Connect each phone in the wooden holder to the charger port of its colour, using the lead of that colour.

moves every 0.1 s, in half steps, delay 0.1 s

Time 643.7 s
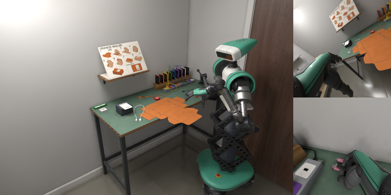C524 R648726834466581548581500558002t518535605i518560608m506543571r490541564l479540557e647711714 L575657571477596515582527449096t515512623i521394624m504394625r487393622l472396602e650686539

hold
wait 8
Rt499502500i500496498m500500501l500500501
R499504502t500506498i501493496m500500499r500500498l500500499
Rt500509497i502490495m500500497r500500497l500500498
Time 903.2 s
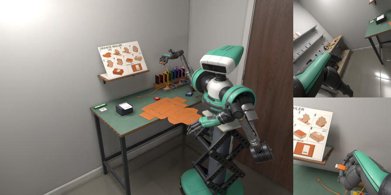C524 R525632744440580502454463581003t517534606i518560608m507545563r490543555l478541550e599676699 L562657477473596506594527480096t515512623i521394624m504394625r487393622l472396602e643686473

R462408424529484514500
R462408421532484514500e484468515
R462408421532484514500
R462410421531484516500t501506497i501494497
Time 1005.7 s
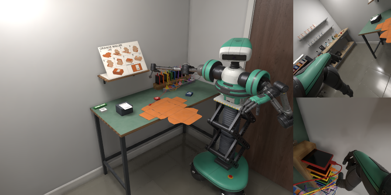C524 R523673800565548558434499575015t517525606i517569608m507543574r490541564l478539559e592657751 L648657530473596497595527512096t515512623i521394624m504394625r487393622l472396602e726686552

R538462423490490510500
R539470432491492508500
R528484453495496504500
R518494469496500502500e505522494
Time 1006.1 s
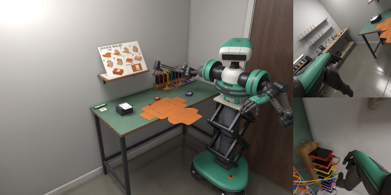C524 R529666788558556559429499570015t517525606i517569608m507543574r490541566l479539560e597665752 L648657530473596497595527512096t515512623i521394624m504394625r487393622l472396602e726686552

R515498474e490554467
R512498471496500502500e480572447
R512496467496498502500e478562446
R515494466496498502500e483548452
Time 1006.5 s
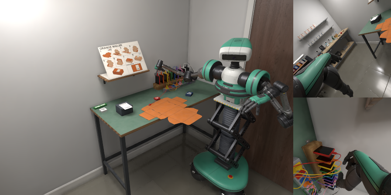C524 R532666782556559558428499570015t517525606i517569608m507543574r490541566l479539560e595677743 L647657530473596497595527512096t515512623i521394624m504394625r487393622l472396602e726686552

R519494464496498502500e482548444
R521492458496498502500e479550434
R516494465498498503500e484536448
R509498482499500502500e494516475
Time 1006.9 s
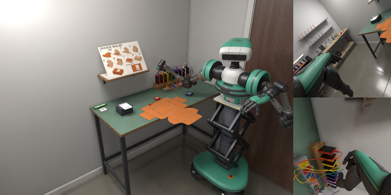C524 R536664773554562558427500568015t517525606i517569608m507543574r490541566l479539560e591687731 L648657530473596497595527512096t515512623i521394624m504394625r487393622l472396602e726686552

R502498497
hold
hold
hold
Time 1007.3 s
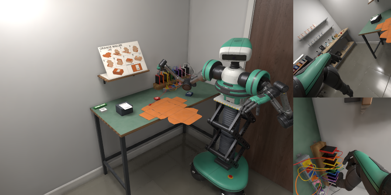C524 R536664772554562557427499569015t517525606i517569608m507543574r490541566l479539560e591687731 L648657530473596497595527512096t515512623i521394624m504394625r487393622l472396602e726686552

B500501500
B498507501
B494517502
B489528503
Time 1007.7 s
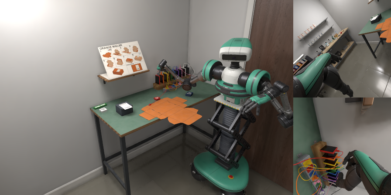C524 R537665771554562557427500568015t517525606i517569608m507543574r490541566l479539560e593687729 L649657529473596497596527512096t515512623i521394624m504394625r487393622l472396602e729686551

B486536503
B485540504
B485540504
B487535504
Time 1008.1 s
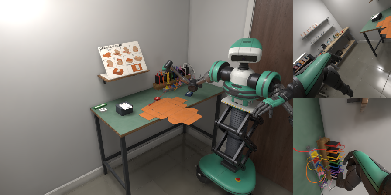C524 R552664759553562558426499568015t517525606i517569608m507543574r490541566l479539560e607687718 L667657518473596497595528513096t515512623i521394624m504394625r487393622l472396602e744686542

B490528502
B493518502
hold
hold
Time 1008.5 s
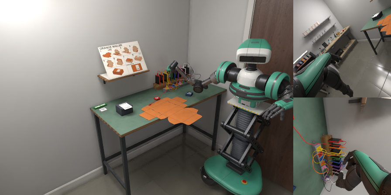C524 R559664753552562559426499567015t517525606i517569608m507543574r490541566l479539560e614687713 L676657513472596497595528514096t515512623i521394624m504394625r487393622l472396602e752686537

hold
hold
hold
hold
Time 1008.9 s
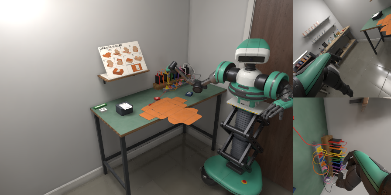C524 R558664754553562558426500567015t517525606i517569608m507543574r490541566l479539560e614687713 L674657514473596496595527514096t515512623i521394624m504394625r487393622l472396602e752686538

hold
hold
hold
hold
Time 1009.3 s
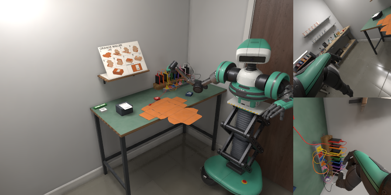C524 R558664754553562558426500567015t517525606i517569608m507543574r490541566l479539560e614687713 L674657514473596496595527514096t515512623i521394624m504394625r487393622l472396602e752686538

R497500498499500502500
R478510483492494511500e487512468
R453524470485490524500e475524431
R430538453478486533500e467530395
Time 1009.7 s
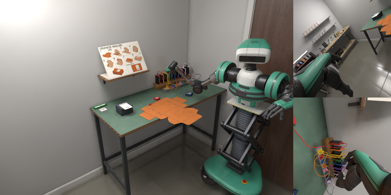C524 R553667751545569556424497565015t517525606i517569608m507543574r490541566l479539560e611689706 L675657514473596496595527514096t515512623i521394624m504394625r487393622l472396602e752686538

R418544443474484538500e471524396
R414546438469484542500
R418546436463486542500
R424546435457490540500
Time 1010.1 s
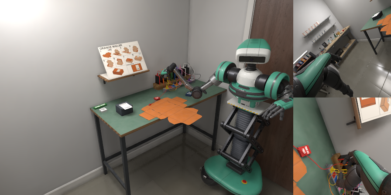C524 R535677737516590541419488558015t517525606i517569608m507543574r490541566l479539560e606693688 L674657513473596496595527514096t515512623i521394624m504394625r487393622l472396602e752686537

R428548436454494538500
R432548434452496534500
R437546435449498532500
R441544436448502529500e498496463
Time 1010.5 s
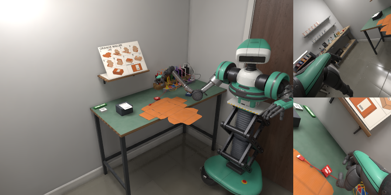C524 R519688722492599508420489559015t517525606i517569608m507543574r490541566l479539560e604692676 L674657514473596496595527514096t515512623i521394624m504394625r487393622l472396602e752686537

R447544438446504525500e500496467
R452550447452504521500
R458558459460504517500
R470568477474502511500
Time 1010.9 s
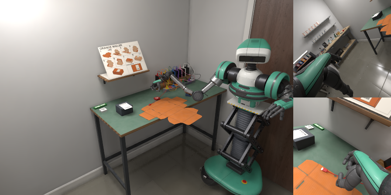C524 R508698709476594474423499564015t517525606i517569608m507543574r490541566l479539560e604691669 L674657514473596496595527514096t515512623i521394624m504394625r487393622l472396602e752686538

R480576497488500506500
R487580510
R491576516
R493556512
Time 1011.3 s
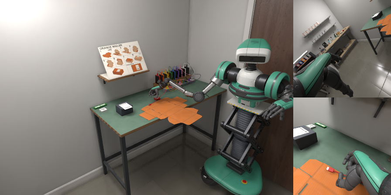C524 R504715710474591468423500564015t517525606i517569608m507543574r490541566l479539560e607694670 L674657514473596496595527514096t515512623i521394624m504394625r487393622l472396602e752686538

R497536508
R498516503
R500506500
hold
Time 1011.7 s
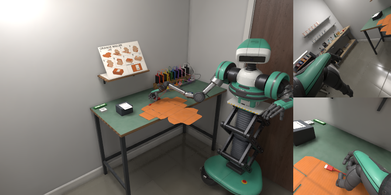C524 R504720711474591469423500564015t517525606i517569608m507543574r490541566l479539560e608695671 L674657514473596496595527514096t515512623i521394624m504394625r487393622l472396602e752686538

hold
R486502482500502500500
R475506464500504500500
R470512457500504500500
R476520465
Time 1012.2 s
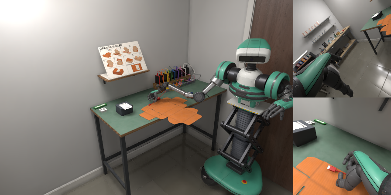C524 R500721706473591469424500565015t517525606i517569608m507543574r490541566l479539560e606694669 L674657514473596496595527514096t515512623i521394624m504394625r487393622l472396602e752686538

R486526479500502500500
R495528494
R500522500
R502516501
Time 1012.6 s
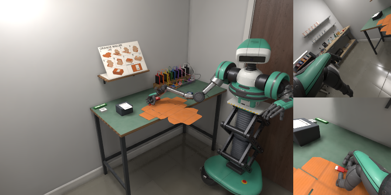C524 R498726702473591470425500566015t517525606i517569608m507543574r490541566l479539560e607694668 L674657514473596496595527514096t515512623i521394624m504394625r487393622l472396602e752686538

hold
hold
R500504500
hold
Rt499502501i500497500
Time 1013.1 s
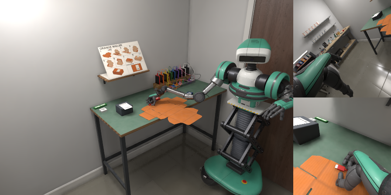C524 R498727702473591469425500566015t518526606i517569608m507543574r490541566l479539560e607694668 L674657514473596496595527514096t515512623i521394624m504394625r487393622l472396602e752686538

Rt499502500i500498499m500500499l500500499
R498506499t500505499i501495498m500500497r500500498l500500498
Rt500507498i501494497r500500497l500500497
Rt500507498m500500497r500500497l501500497
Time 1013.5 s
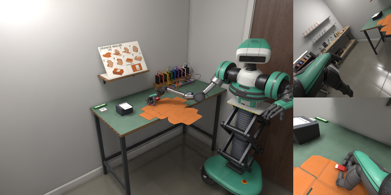C524 R498727702473591469425500566009t518529605i518564606m507543572r490541564l479539558e607694668 L675657513473596497595527514096t515512623i521394624m504394625r487393622l472396602e752686538

Rt500505499i501496499m500500497r500500497
Rt500504500i501497500m500500497r500500497l501501498
Ri500497500m500500497l500500498
Rt500504499i500496499m500500497r500500497l500500498
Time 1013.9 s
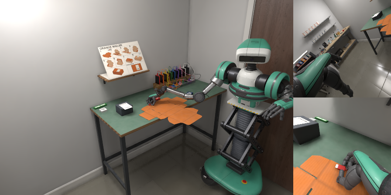C524 R498727702473591469425500566004t518533605i519561606m507543568r490540561l479540555e607694668 L675657514473596497595527514096t515512623i521394624m504394625r487393622l472396602e752686538

Rt500505499i501495499m500500497l500500498
Rm500500497r500501497l500501498
Rt500506498i501494498m500500497l500501498
Rm500501498l500501498
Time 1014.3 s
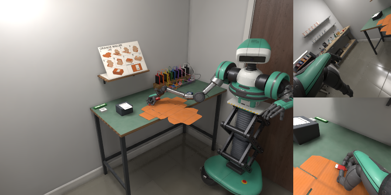C524 R498727702473591470425500566004t519533605i519561607m507543565r490541558l479540553e607694668 L675657514473596496595527514096t515512623i521394624m504394625r487393622l472396602e752686538

R500502500t500507498m500501498r499501498
R500496500i501493498m500501499l500501499
R500486500i501493497m500501499
R500468500t500505498i501494497r500502499
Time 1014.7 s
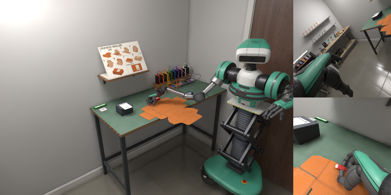C524 R497726702473591470425500566004t518534606i518561608m507545563r490542556l478541551e607694668 L674657514473596496595527514096t515512623i521394624m504394625r487393622l472396602e752686538

R502454501t500503499i501496498
R508450503500506500500t500502499i501497498m500500501r500501500
R515456506500514500500r500499501l501500501
R524466511500524500500m500500502r500499502
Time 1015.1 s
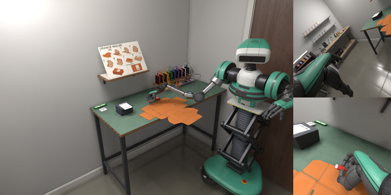C524 R499717703471591471428500570004t518533606i519561607m507545563r490543556l478542551e606693666 L674657514473596496595527514096t515512623i521394624m504394625r487393622l472396602e752686538

R534474515499532502500i500497499
R538480516499536502500t500503499
R540482517499538502500t500504498i500496498
R537482518502540501500t500505498i500495497m500500499r500501499
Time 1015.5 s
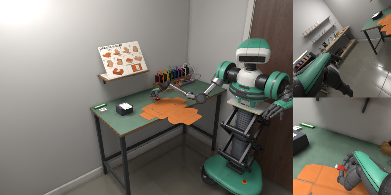C524 R506712706464591478448500585004t518533606i518561607m507545565r490542558l479542552e609695660 L674657514473596496595527514096t515512623i521394624m504394625r487393622l472396602e752686538

R537484520502538501500i501494497l500500499
R536492525500536500500t500506498r500501498
R534502531500534500500t500507497i501493496m500500499
R532510534500532500500t501507497
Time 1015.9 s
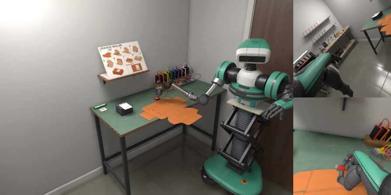C524 R514710712458590489472499596004t518533606i518561607m507545564r490543556l478542551e612695656 L674657514473596496595527514096t515512623i521394624m504394625r487393622l472396602e752686538

R532514537500530500500t501506498i501493497
R533514540499530502500t501504499i501496498
R533512540499530502500t500503499r500500501
R532512537500530500500m500500501r500499501l500500501
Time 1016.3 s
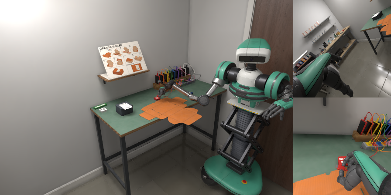C524 R520713720456590498494500600004t518533606i518561607m507545563r490543556l478542551e614696655 L674657514473596496595527514096t515512623i521394624m504394625r487393622l472396602e752686538

R532512537500530500500
R532514537500530500500m500499502r500499501
R531516536500530500500
R523520530500524500500
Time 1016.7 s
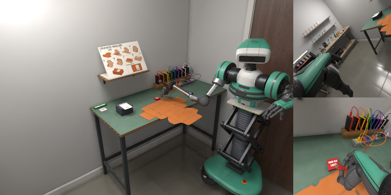C524 R527716729456589508516500599004t518533606i518561607m507544565r490542557l478542552e614697655 L674657514473596496595527514096t515512623i521394624m504394625r487393622l472396602e752686538

R513524522500518500500
R505526514500510500500
R498522506
R496514502
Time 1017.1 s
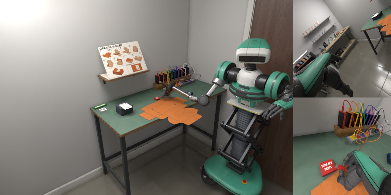C524 R529721732456589511524500597004t518533606i518561607m507544565r490542557l478542552e614697657 L674657514473596496595527514096t515512623i521394624m504394625r487393622l472396602e752686538

hold
hold
hold
hold
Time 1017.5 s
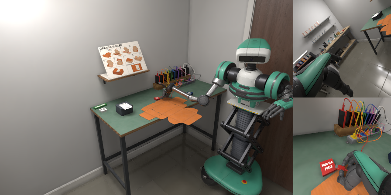C524 R528722732456589511524500597004t518533606i518561607m507544565r490542557l478542552e614697657 L674657514473596496595527514096t515512623i521394624m504394625r487393622l472396602e752686538

hold
R490498500498498499500
R479498502500496497500
R474500505500496497500
R475504504500498497500
R483506502
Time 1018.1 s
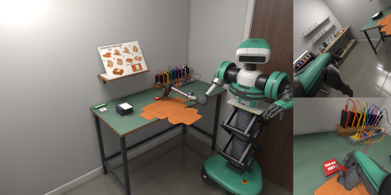C524 R524722733458590510522500597004t518533606i518561607m507544565r490542557l478542552e610695659 L674657514473596496595527514096t515512623i521394624m504394625r487393622l472396602e752686538

R494506501
R500504500
hold
hold
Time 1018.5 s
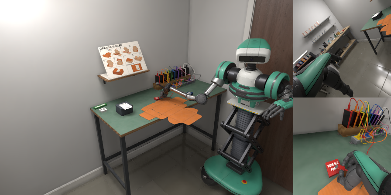C524 R523723733458590510522500597004t518533606i518561607m507544565r490542557l478542552e610695660 L674657514473596496595527514096t515512623i521394624m504394625r487393622l472396602e752686538

R500502500
R501504498
R501504498
hold
hold
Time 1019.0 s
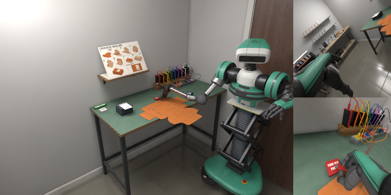C524 R523723732458590510522500597004t518533606i518560607m507544565r490542557l478542552e610695660 L674657514473596496595527514096t515512623i521394624m504394625r487393622l472396602e752686538

R500502500t500502500i500497499m500500501r500500501l501499501
R500504500i500498499m500500502r500500502l501499502
R500506500
R500508500m500500502
R500508500r500499501l500500501
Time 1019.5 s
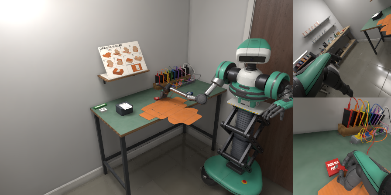C524 R523724732458590510522500597004t518533606i518561607m507544567r490542559l479541554e610695660 L674657514473596496595527514096t515512623i521394624m504394625r487393622l472396602e752686538

R500508500t500502500r500499501
Ri500499500m500500502r500499502l500499502
R500508500498500499500t500501500
Rm500500502r500500502
Rl501500501
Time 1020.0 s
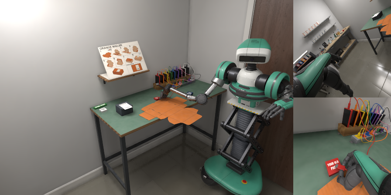C524 R523724733458590510522500598004t518533606i518560606m507544569r490541561l478540556e610695660 L675657513473596497595527514096t515512623i521394624m504394625r487393622l472396602e752686538

Ri500500501m500500502
Rr500500501
Rt500502499i500499500l500500501
R500504500t500506498i500496499
R500502500t500510496i501492498m500500497r500500498l500500498
R499500502t501512494i502490496r500500497
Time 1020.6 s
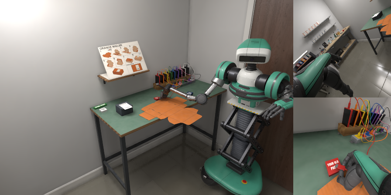C524 R523724733458590509522500598003t518534606i518560607m507544571r490541563l479540557e610695660 L674657514473596497595527514096t515512623i521394624m504394625r487393622l472396602e752686538

R500498500t501511495m500500497
R498496499m500500497r499500497l501501498
R498494499t501507497i501493497m500500497l501501498
R499490502t500504498i500496498m500500497r500501497l500501498
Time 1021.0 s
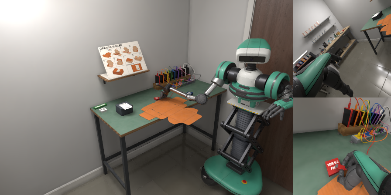C524 R523724732458591509522500598003t518534606i519560607m507544566r490541559l479540554e610695660 L674657514473596496595527514096t515512623i521394624m504394625r487393622l472396602e752686538

R502486501m500500497l500500498
R500484500r500501498l500501498
R500482500t501505498m500501498
R500476500
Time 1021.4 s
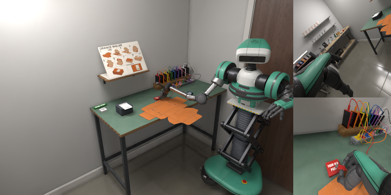C524 R523721733458590509522500598003t518534606i518560607m507544563r490542557l478541551e609694660 L674657514473596496595527514096t515512623i521394624m504394625r487393622l472396602e752686538

R500474500r500501499
R500484500
R500494500
hold
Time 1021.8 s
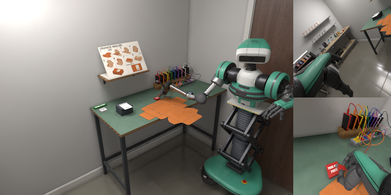C524 R523717732458590509522500598004t518534606i518560607m507545563r490543556l478542551e608694659 L674657514473596496595527514096t515512623i521394624m504394625r487393622l472396602e752686538

hold
R502476501t501506497i501494498
R502452501t501507497
R500436503502496494500i501494497
R499438504504490488500
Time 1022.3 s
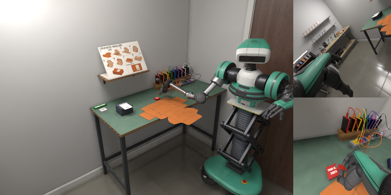C524 R523709733460591509521499598003t518534606i518560607m507545563r490543556l478542551e606691659 L674657514473596496595527514096t515512623i521394624m504394625r487393622l472396602e752686538

R498456509509484482500
R497476510512478474500
R499486512513476470500
R497488510512476471500
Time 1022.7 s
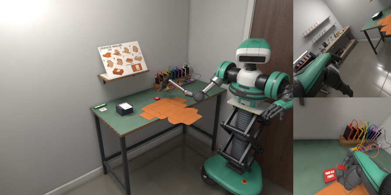C524 R523703735475596512506489599003t518534606i518560607m507545563r490543556l478542551e603689663 L674657514473596496595527514096t515512623i521394624m504394625r487393622l472396602e752686538

R497488510513478472500
R499486512513478472500
R502488511512478471500
R503488512513480470500
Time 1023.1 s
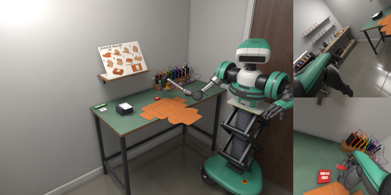C524 R524700737493598518487481597003t518534606i518560607m507545563r490543556l478542551e601688667 L674657514473596496595527514096t515512623i521394624m504394625r487393622l472396602e752686538

R505490514512482467500
R506488515512484467500
R506490515511484466500
R506490515511486466500
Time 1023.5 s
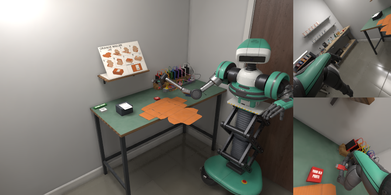C524 R526698741514595527470478593003t518534606i518560607m507545563r490543556l478542551e600687672 L674657514473596496595527514096t515512623i521394624m504394625r487393622l472396602e752686538

R506490515512486467500
R506490515512484467500
R508490516511486466500
R511490516509488464500
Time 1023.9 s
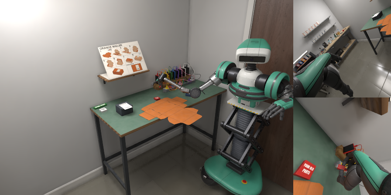C524 R528696744534586538455480587003t518534606i518560607m507545563r490543556l478542551e598685676 L674657514473596496595527514096t515512623i521394624m504394625r487393622l472396602e752686538

R511490518509492464500
R513492520509494464500
R514490521510494463500
R514490521510494463500
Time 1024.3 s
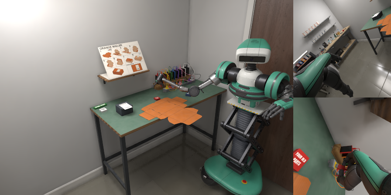C524 R531693749553571546446487583003t518534606i518560607m507545563r490543556l478542551e597683681 L674657514473596496595527514096t515512623i521394624m504394625r487393622l472396602e752686538

R514492521509494462500
R515492524508496463500
R514496531508496466500
R511500546508496473500
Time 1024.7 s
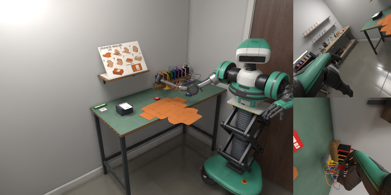C524 R535691754568552552441497581003t518534606i518560607m507545563r490543556l478542551e596680685 L674657514473596496595527514096t515512623i521394624m504394625r487393622l472396602e752686538

R507510570505498484500
R504516591
R512516594t500508496i501493496
R522512584t501510496i502491496
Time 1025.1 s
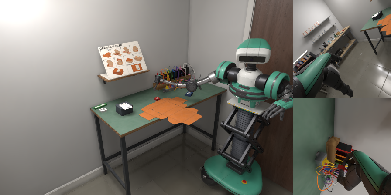C524 R537693771572545553441500580003t518534606i518560607m507545563r490543556l478542551e595675695 L674657514473596496595527514096t515512623i521394624m504394625r487393622l472396602e752686538

R529508572t501511495i502490495
R533506562t501510495i502491495e516514522
R537502550t500508496i501492496
R538500539
